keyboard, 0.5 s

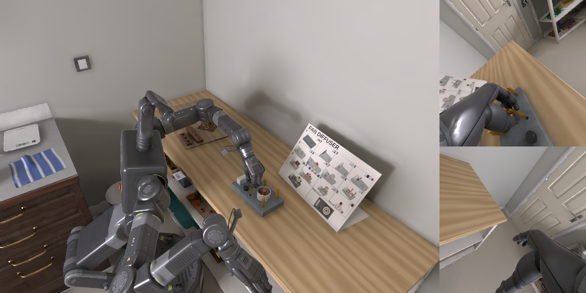R 81 851 478, 0 100 0, 87 0 -49, 96, tips 15 -12 123, 21 106 124, 4 106 125, -13 107 122, -28 104 102. L 134 931 981, 0 100 0, -56 0 83, 4, tips 15 -38 124, 24 -56 125, 6 -58 125, -10 -43 56, -22 -42 51. Base. Camera 1033, -1 59 81, 100 1 0

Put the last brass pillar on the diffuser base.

L> a1 f9 w2 x4
